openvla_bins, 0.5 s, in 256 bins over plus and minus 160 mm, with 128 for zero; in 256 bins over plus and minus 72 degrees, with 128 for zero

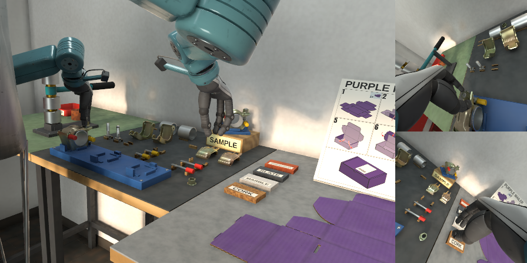R 36 -4 772, -6 96 25, 70 -14 70, 17, tips 15 31 124, 21 63 125, 4 63 125. L -335 -33 990, -5 97 26, 17 26 -95, 14, tips 15 -27 124, 15 -68 125, 7 -43 73. Base. Camera 335, 6 -97 -25

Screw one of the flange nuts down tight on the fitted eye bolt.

128 128 128 128 128 128 46 128 128 128 128 128 128 128 128 128 128 128 129 128 137 130 14 128 123 128 128 133 128 128 128 128 128 128 128
